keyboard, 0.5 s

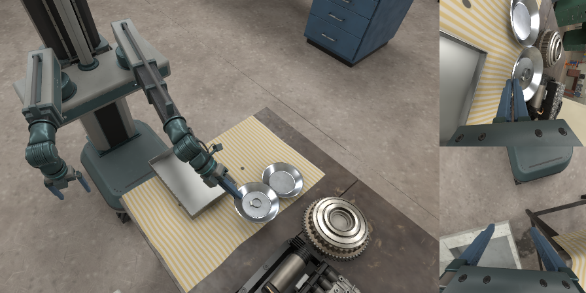R -506 919 490, 0 100 1, 94 -1 33, 80. L 69 846 444, 66 70 -28, 66 -72 -23, 3. Camera 1673, 1 79 61, 100 -1 0

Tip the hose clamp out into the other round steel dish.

L> d43 r3 w34 k6 e11 j3 x3
